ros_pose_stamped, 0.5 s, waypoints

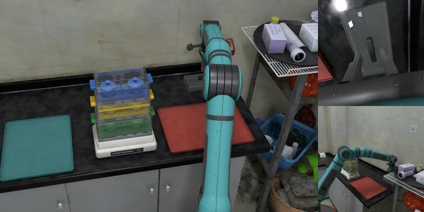R 912 110 809, 0 0 -100, 92 38 0, 38. Base. Camera -653 77 1893, 75 12 -65, 18 -98 2
pose: {position: {x: 0.9123, y: 0.1103, z: 0.8090}, orientation: {x: -0.555, y: -0.832, z: -0.002, w: 0.001}}
gripper: {position: 0.0382}
base: {forward: 0.0000, left: 0.0000, turn_left: 0.000}

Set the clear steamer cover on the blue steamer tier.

pose: {position: {x: 0.9135, y: 0.1098, z: 0.7769}, orientation: {x: -0.555, y: -0.832, z: -0.002, w: 0.001}}
base: {forward: -0.0001, left: -0.0002, turn_left: 0.000}
